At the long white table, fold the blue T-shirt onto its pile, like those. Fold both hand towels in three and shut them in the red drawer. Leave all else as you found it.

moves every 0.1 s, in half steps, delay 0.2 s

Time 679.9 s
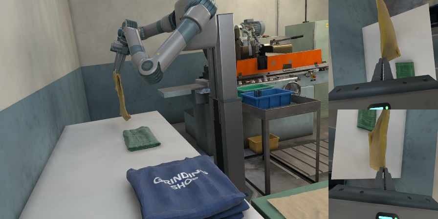C512 R416523693470589466408464485005e463461797 L430523629459589519590536526004e483519559

hold
hold
hold
hold
hold
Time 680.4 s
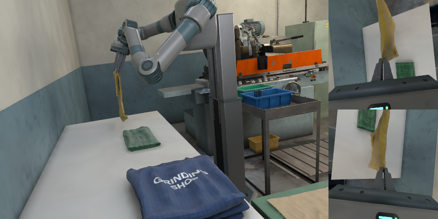C512 R416523694470589466408464485005e463461797 L430523629458589518590537525004e483519559

hold
hold
hold
hold
hold
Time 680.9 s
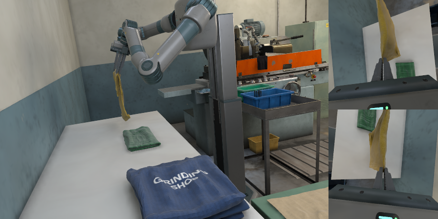C512 R416523694470589466408464485005e463461797 L430523629458589518590537525004e483519559

hold
hold
hold
hold
hold
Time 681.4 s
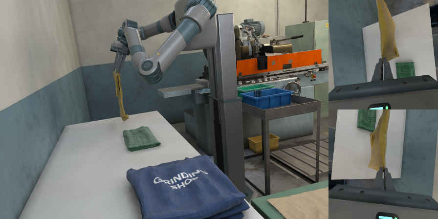C512 R416523693470589466408464485005e463461797 L430523629458589518590536525004e483519559

hold
hold
hold
hold
hold
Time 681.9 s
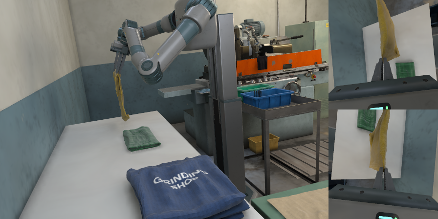C512 R416523693470589466408464485005e463461797 L430523629458589518590536525004e483519559

hold
hold
hold
hold
hold
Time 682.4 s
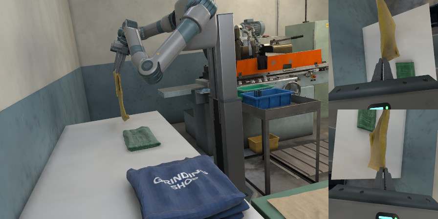C512 R416523693470589466408464485005e463461797 L430523629458589518590537525004e483519559

hold
hold
hold
hold
hold
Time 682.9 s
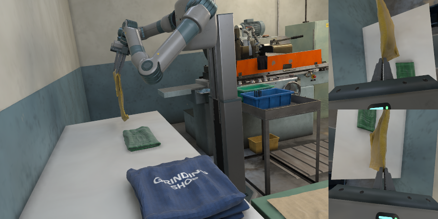C512 R416523693470589466408464485005e463461797 L430523629458589518590537525004e483519559

hold
hold
hold
hold
hold
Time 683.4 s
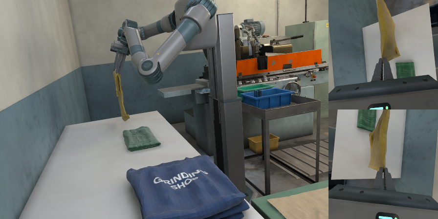C512 R416523693470589466408464485005e463461797 L430523629458589518590536525004e483519559

hold
R502504498 L500508496
R498514498 L498520496
R496526498498500500500 L496538496
R496536498 L496548496502500502500
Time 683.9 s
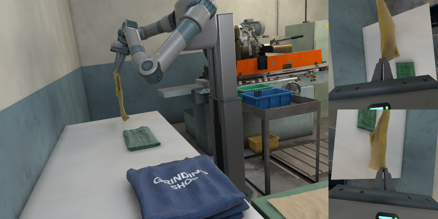C512 R416523694470589466408464485005e463461797 L430523629458589518590536525004e483519559

R500546498 L500558496
R506552500498500500500 L508564498504500504500
R522550503496500502500e512514506 L524558501
R540544509e523510515 L540552507
R556536512 L554540510502500502500
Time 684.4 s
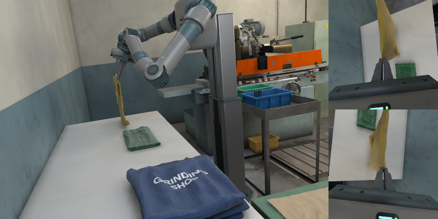C512 R415533694471589464408464485005e464465797 L430536629458588520589537526004e492527556

R564532512498498500500 L562536512e542530492
R565534514 L564534512502500500500e542528492
R564534512498498498500 L564534512e540528495
R564536512500500496500 L562534512502500496500e540526499
R564536512502500494500 L565534514502502494500e538526503
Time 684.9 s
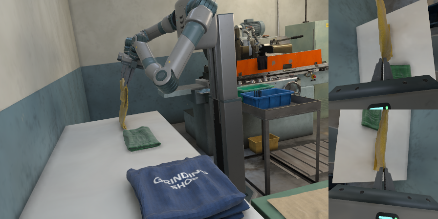C512 R426540696470588463408463485005e469466801 L440543631457588521589537526004e499532555

R564538512502500494500 L565536514502502494500e540526503
R564540512502498494500 L562538512502502494500e540526503
R562542512502498494500 L562540512502500494500e542526500
R560542510502498494500 L560540510502500494500
R558544510502498494500 L558542512502500494500
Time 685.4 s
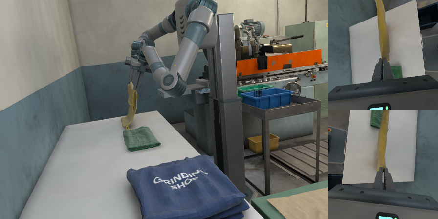C512 R438548699474589463407466485005e475469804 L453551634461589522591534526004e508538556

R556546512502500494500 L556544512502502494500
R556548512502500492500 L556544512502502494500
R556550510 L556546510502502494500
R554552510502498494500 L554548508502500494500e560524506
R552552510502498494500 L552548508502500494500e569530516
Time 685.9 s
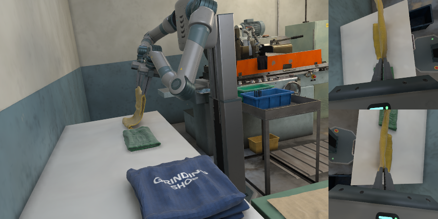C512 R451559702479591464406471484005e479473806 L465561637465591523592529526004e520544556

R548550508502498494500 L548548508502500494500e569530518
R544548508502500494500 L544544508500502494500e567528522
R538540507502500494500 L536538507500502496500e559524520
R528532505 L528530505e551520520
R518520501 L518518501500500498500e532512513
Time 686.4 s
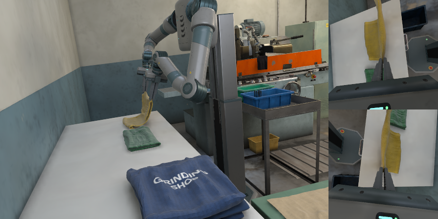C512 R460569704482592465405475483005e481476806 L474570639469592524593525525004e531549558

L510508500
hold
hold
hold
hold
hold
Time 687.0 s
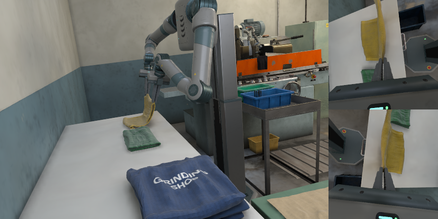C512 R462572704484592465404476482005e481478805 L477573640470592524594524525004e538551561

R496498498502500498500 L496500498502500496500
R486500497502498496500 L488500496502500494500
R474504495504498492500 L476504495502502490500
R464508493506498490500 L466508493500502488500
R456512494508498488500 L460510493499502484500
R454516492509498486500 L458514494499502484500
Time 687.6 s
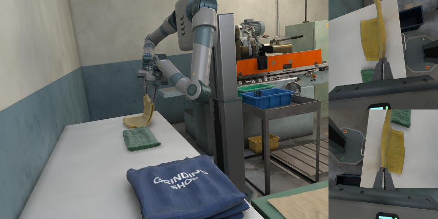C512 R459573704486593466404479481005e479478804 L474574639473593525595521525004e536551561

R454520492509498486500 L456518492497502482500
R456524490509498486500e445508460 L458524492497502482500e448488510
R458528492509498486500 L460528491497502482500e450488510
R462534491511498486500 L464532491497502484500e458488508
R464536491512498488500 L464536491497502484500e462490509
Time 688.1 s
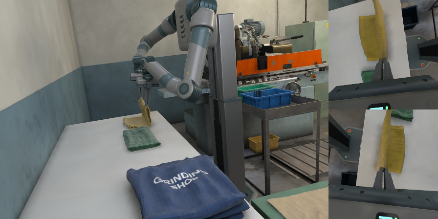C512 R449578702498596473403492479005e468480797 L464578638487596523597508523004e524548564

R466538491510498488500 L466538491497502484500
R468540493510498488500 L466538491497500484500
R466540493510498488500 L466538491497500484500
R466540491510498488500 L466538493499500484500
R464538491510500488500 L466538491499502484500
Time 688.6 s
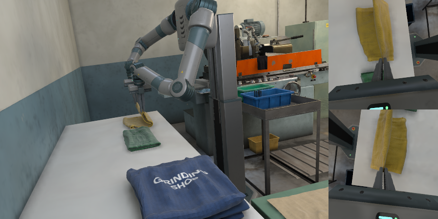C512 R441586701508598479403503477005e459483788 L456586636498598522597497522004e517547566

R464536491510500488500 L466538491499502484500
R462534491510500488500 L464536489497502486500
R462534489510498488500 L464534491497502486500
R462534489510498488500 L464534491497502486500
R462534489510498488500 L464532491497502484500
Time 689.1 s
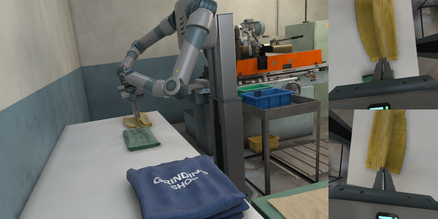C512 R433594699517598486404513477005e452488777 L449595635510597520597486521004e509544571

R462532489510498488500 L464532491497502484500
R464530491508498488500 L464530489497500486500
R468528491508498490500 L468528491500502488500
R474524493506500492500 L474524491500500490500
R480518493506500494500 L480518495500500492500
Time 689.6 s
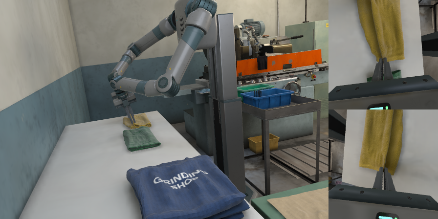C512 R425601698526596492406524477005e446493765 L441602633521596519595476520004e500540576

R488510496504500496500
hold
hold
L502498498
hold
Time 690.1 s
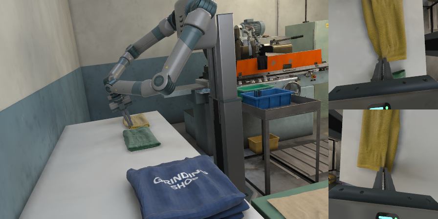C512 R422604697530595494407528477005e444495760 L438604633524595519594472520004e496538578

hold
R494500496 L494502496
R486504495 L488504494
R482506495 L484506495
R482506495500500500511 L484506495500500500513
R488504496 L488504496
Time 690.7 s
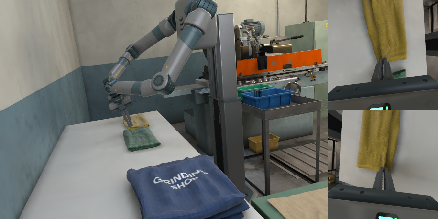C512 R421604697529595494407527477005e443495759 L437605632524595518594472520004e496538579

R492500496500500500515 L492502496500500500511
R492496496 L492496496
R490490494500500500506 L490490496500500500506
R484480495 L486480495
R482468493 L482468495e474478497
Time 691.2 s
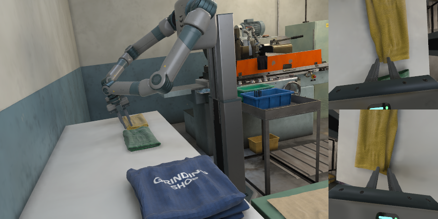C512 R417606696530595494407528477034e442496756 L434606632524595518594472520034e493536580

R480448495 L480450493
R482434495 L480434493
R484422495 L484424495
R490424496e486458508 L490424496
R494444496 L496446496
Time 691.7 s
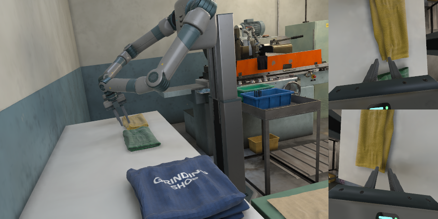C512 R413597695530595494407528477034e440491757 L429597631524595518594472520034e488532579

R500468500 L498468496
hold
hold
L504498500
R502498498
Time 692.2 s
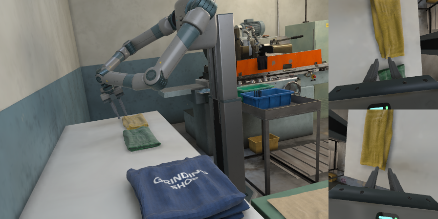C512 R412589695530595494407528477034e439486759 L428589630524595518594472520034e487531578

hold
hold
R502498496 L504498500
hold
hold
hold
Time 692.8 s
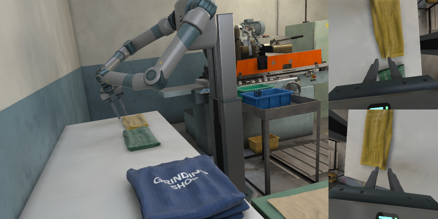C512 R412589695530595494407528477034e439486759 L428589631524595518594472520034e487531578

B499501500
B494507500
B485519500
B475531499
B468539499
B465541500
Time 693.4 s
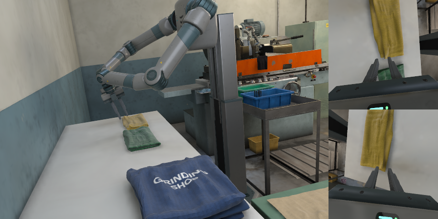C512 R415590692531595494407528477034e446486753 L432589628525595518594472520034e494531572

B468538500
B477528500
B488515499
hold
hold
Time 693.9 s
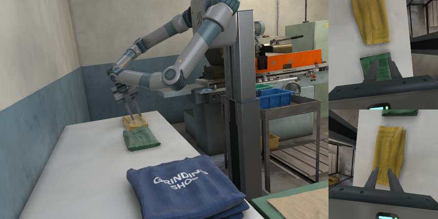C512 R437588676529595495407527477034e463487740 L453588612524595519594473520034e510531560

L500500504
R508494500500500502500
hold
hold
hold
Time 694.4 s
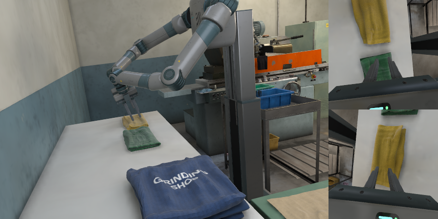C512 R435589677530595494407528477034e463486741 L451589614525595518594472520034e510531560

hold
hold
hold
hold
hold
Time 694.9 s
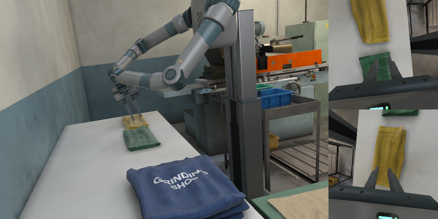C512 R435589677529595494407527477034e463486741 L451589613525595518594472520034e510531560

R516494499498500504500
R530494503494502506500
R552492506488502510500
R566492509485502515503
R580490509483502519500
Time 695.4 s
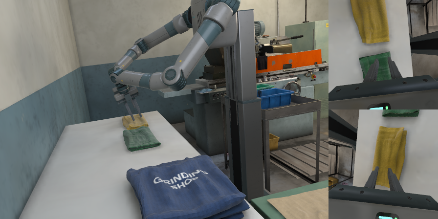C512 R438588677527596492406525477034e465486746 L452589613525595518594472520034e510531560

R588490507481504519500
R592492504481504521500
R594494504479504519500 L502498498
R592496504479502521500
R592496504479502519503
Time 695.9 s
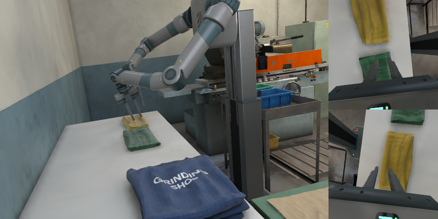C512 R454587679514597480403509477037e478485764 L452589613525595518594472520034e510531560

R594498504481502519500
R596502502483504519500
R598510500485504519500e564512546
R598516498485504519500
R596522496485504519500
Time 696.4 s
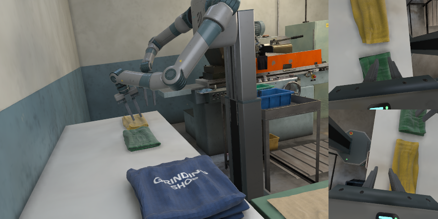C512 R473587680500594467403492479040e493486777 L452589613525595518594472520034e510531560

R592526494487502517500
R572522497489502514500
R550518496492502510500
R530512499494502508500
R524512497496500506500
